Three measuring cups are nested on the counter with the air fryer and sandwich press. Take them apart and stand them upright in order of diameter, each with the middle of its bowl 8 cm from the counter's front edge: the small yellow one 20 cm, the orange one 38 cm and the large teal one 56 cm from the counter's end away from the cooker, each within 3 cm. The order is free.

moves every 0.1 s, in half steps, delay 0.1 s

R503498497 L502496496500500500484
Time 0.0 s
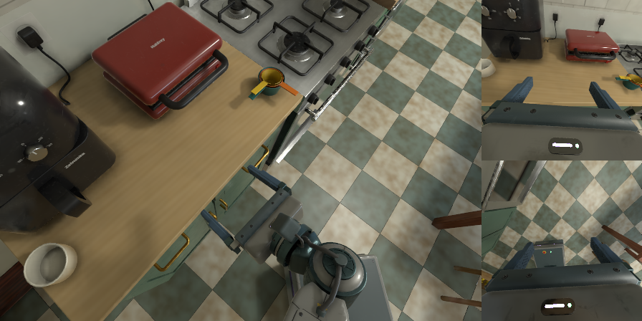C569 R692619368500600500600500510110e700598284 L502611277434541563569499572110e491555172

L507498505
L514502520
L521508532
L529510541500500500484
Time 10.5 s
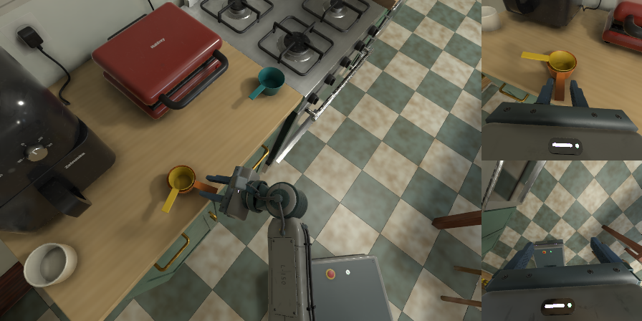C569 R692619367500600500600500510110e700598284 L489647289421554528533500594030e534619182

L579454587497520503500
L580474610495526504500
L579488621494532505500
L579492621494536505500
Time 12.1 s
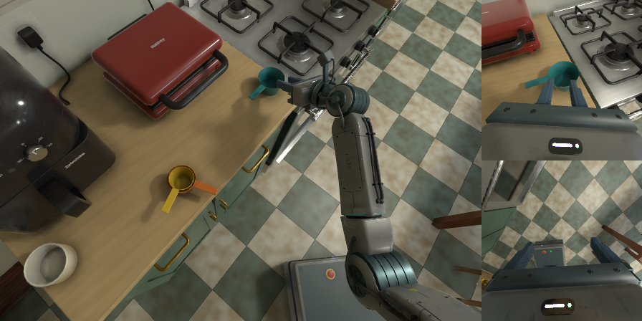C569 R692619368500600500600500510110e700598284 L541639366453556568587516547030e576625238

L530496540500504500500
hold
hold
L500496497
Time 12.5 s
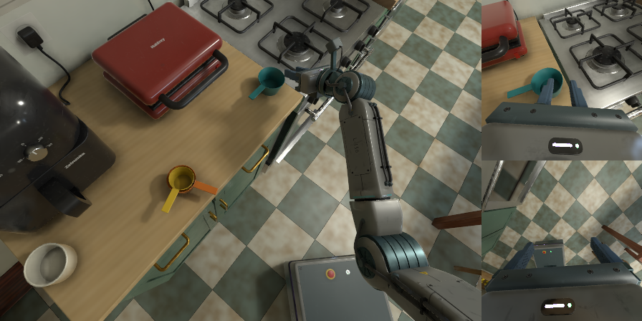C569 R692619368500600500600500510110e700598284 L546639374455556569588516544030e580621246

hold
L498500501
L490514510
L482530522
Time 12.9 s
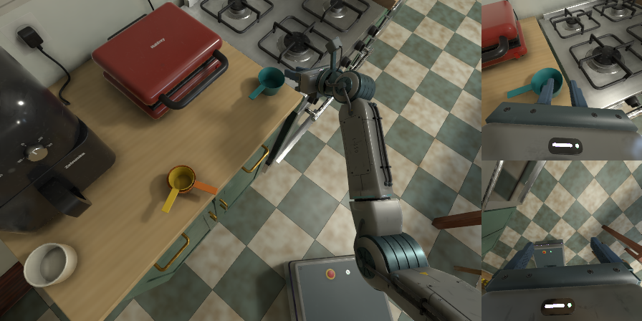C569 R692619367500600500600500510110e700598284 L546639374455556569588516544030e580621246

L476542530502500499500
L477544532
L480536526
L486528517500500500487
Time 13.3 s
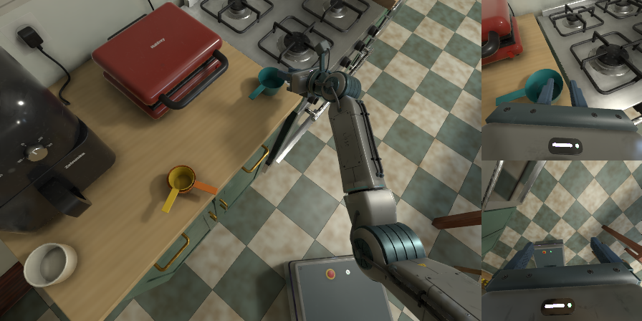C569 R692619368500600500600500510110e700598284 L542646379455556570588515544030e578618250

L490516510
L494510505
hold
hold
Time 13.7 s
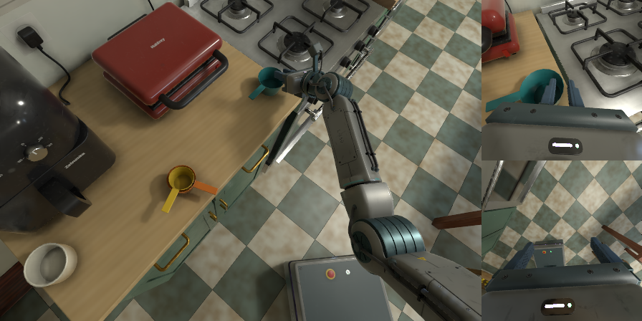C569 R692619368500600500600500510110e700598284 L540650382455556570588515544017e577615253

hold
L502498499500500500483
hold
hold
